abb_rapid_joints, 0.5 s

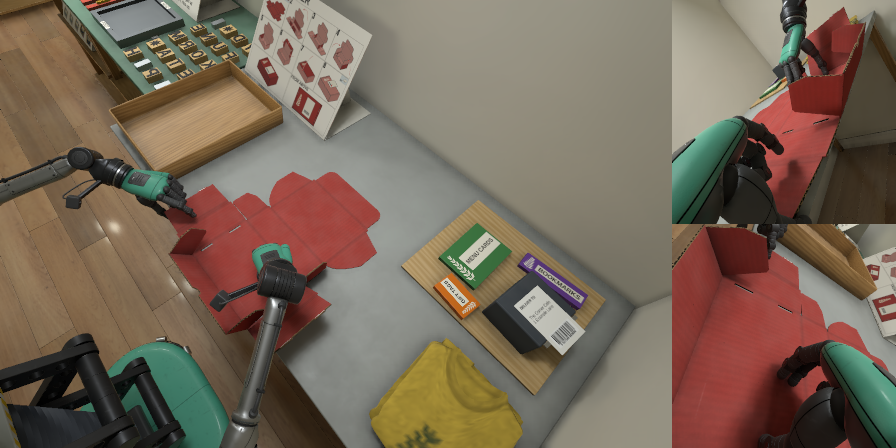R joints 47 27 -41 90 65 -73 -35, 526 -53 17, 0 0 -100, 32 95 1, 60, tips 15 8 124, 24 84 125, 6 84 125, -10 41 65, -21 39 59. L joints -4 43 4 111 95 -52 -60, 452 222 16, 27 -38 -89, -52 72 -47, 48, tips 15 -4 123, 15 -90 124, 6 -44 74, -10 -40 66, -21 -39 60. Torso joints 227. Base. Camera 422 -355 734, 37 37 -85, 76 -65 4
T_ROB_R: MoveAbsJ [47.2,26.7,-40.6,90.1,65.1,-73.5,-34.7], vmax, fine, tool0;
T_ROB_R: g_MoveTo 60.4;
T_ROB_R: Set_thumb [15.1,8.2,124.2];
T_ROB_R: Set_index [23.9,83.6,125.4];
T_ROB_R: Set_middle [6.5,83.6,124.7];
T_ROB_R: Set_ring [-9.9,40.7,64.8];
T_ROB_R: Set_little [-21.4,39.5,58.7];
T_ROB_L: MoveAbsJ [-4.3,43.1,4.2,110.5,95.2,-52.2,-60.0], vmax, fine, tool0;
T_ROB_L: g_MoveTo 48.0;
T_ROB_L: Set_thumb [15.5,-3.7,123.1];
T_ROB_L: Set_index [15.2,-89.6,124.3];
T_ROB_L: Set_middle [6.2,-43.7,74.4];
T_ROB_L: Set_ring [-10.3,-40.2,66.2];
T_ROB_L: Set_little [-21.3,-39.1,59.6];
Set_torso [227.3];
Set_base [0.0,0.0,0.0];

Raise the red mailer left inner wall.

T_ROB_R: MoveAbsJ [46.0,26.7,-40.6,88.9,65.2,-72.0,-36.3], vmax, fine, tool0;
T_ROB_R: g_MoveTo 58.4;
T_ROB_R: Set_thumb [15.1,10.3,123.9];
T_ROB_R: Set_index [23.9,83.8,126.1];
T_ROB_R: Set_middle [6.5,83.7,124.8];
T_ROB_R: Set_ring [-10.1,40.8,64.1];
T_ROB_R: Set_little [-21.1,39.5,58.8];
T_ROB_L: MoveAbsJ [10.0,45.8,-2.0,106.3,101.8,-65.0,-61.8], vmax, fine, tool0;
T_ROB_L: g_MoveTo 46.6;
T_ROB_L: Set_thumb [12.9,-4.6,123.1];
T_ROB_L: Set_middle [5.7,-43.7,74.2];
T_ROB_L: Set_ring [-10.4,-40.3,66.1];
T_ROB_L: Set_little [-20.9,-39.8,59.3];
Set_base [0.0,0.1,0.0];
